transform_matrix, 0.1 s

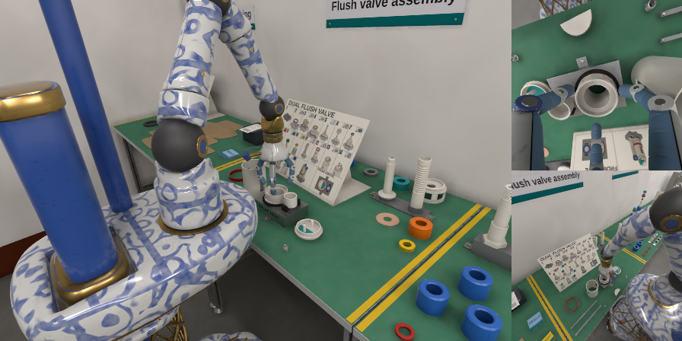R 388 109 99, -4 -2 -100, 70 71 -4, 78, tips 0 -46 147, 39 22 147, -43 24 147. Base. Camera -153 -575 593, 51 74 -45, 80 -60 -8
matrix: -0.710 0.704 -0.038 0.388 0.705 0.709 -0.020 0.109 0.013 -0.041 -0.999 0.099; gripper: 0.078; thumb: 0.000 -0.046 0.147; index: 0.039 0.022 0.147; middle: -0.043 0.024 0.147
base: 0.000 0.000 0.000

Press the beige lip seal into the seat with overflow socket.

matrix: -0.709 0.704 -0.039 0.388 0.705 0.709 -0.021 0.109 0.013 -0.042 -0.999 0.103; gripper: 0.081; thumb: 0.000 -0.048 0.147; index: 0.041 0.024 0.147; middle: -0.042 0.024 0.147
